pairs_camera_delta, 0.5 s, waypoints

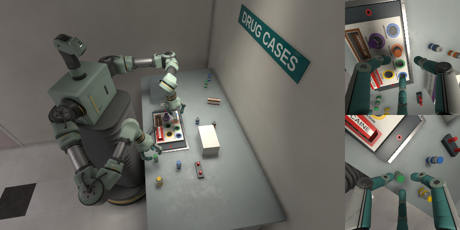R -98 200 981, 37 60 71, 34 62 -70, 43, tips 0 -30 147, 25 15 147, -25 14 147. L 22 -1 1120, 18 63 75, 86 -48 19, 58, tips 0 37 147, 32 -18 147, -32 -18 147. Base. Camera 947, -4 -67 -74

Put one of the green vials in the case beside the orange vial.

R: position x=+1 y=+0 z=+1 rotation rx=+0.0 ry=+0.0 rz=+0.0 grip=+1 index index_x=-1 index_y=+0 index_z=-1 middle middle_x=+0 middle_y=+0 middle_z=+0 | L: position x=+170 y=-100 z=+79 rotation rx=-5.7 ry=-18.6 rz=-25.1 grip=+1 thumb thumb_x=+0 thumb_y=+1 thumb_z=+0 index index_x=+1 index_y=-1 index_z=+0 middle middle_x=+0 middle_y=+0 middle_z=+0 | base forward=+0 left=+0 turn_left=+0.0
